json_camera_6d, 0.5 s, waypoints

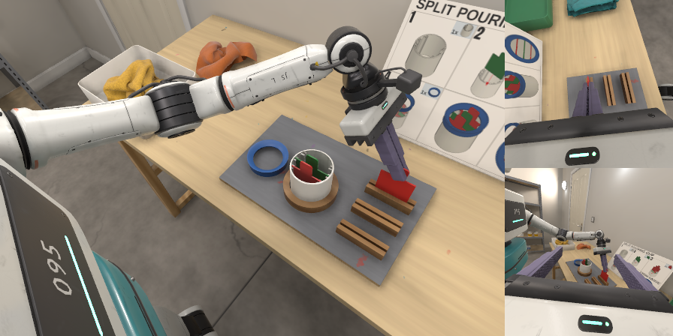R 204 151 185, -30 -70 64, 94 -33 9, 128. L 281 8 586, 52 74 43, -63 67 -39, 2. Base. Camera 1424, -12 -58 -80
{"right": {"position": [0.204, 0.151, 0.185], "rotation": [-0.151, -0.630, -0.761, 0.941, -0.328, 0.085], "gripper": 0.128}, "left": {"position": [0.281, 0.008, 0.586], "rotation": [0.573, 0.071, -0.816, -0.634, 0.670, -0.387], "gripper": 0.002}, "base": [0.000, 0.000, 0.000]}

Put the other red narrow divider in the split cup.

{"right": {"position": [0.204, 0.151, 0.185], "rotation": [-0.151, -0.631, -0.761, 0.941, -0.328, 0.085], "gripper": 0.128}, "left": {"position": [0.257, -0.049, 0.516], "rotation": [0.573, 0.071, -0.816, -0.634, 0.670, -0.386], "gripper": 0.000}, "base": [0.000, 0.000, 0.000]}
